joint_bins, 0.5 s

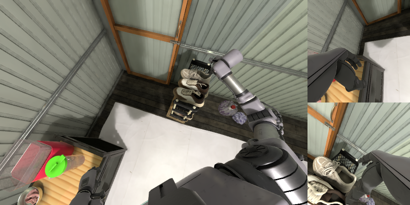R joints 3 56 100 26 -78 58, 471 -612 319, 0 0 -100, 66 -75 0, 96, tips 15 -12 123, 26 105 125, 5 106 125, -16 106 122, -40 102 103. L joints -58 35 137 0 -55 29, 179 358 173, -19 12 -97, -98 3 20, 42, tips 15 -18 124, 23 -75 125, 5 -75 125, -13 -75 122, -34 -75 109. Torso joints 503. Base. Head -26 69. Camera 210 -25 912, 33 -16 -93, -44 -90 0

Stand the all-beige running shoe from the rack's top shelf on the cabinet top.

181 69 50 80 156 82 255 128 129 128 128 127 128 128 128 128 128 127 128 128 127 129 128 126 128 128 128 126 111 128 128 128 128 128 128 128 128 128 128 128 128 128 128 128 128 128 128 128 128 128
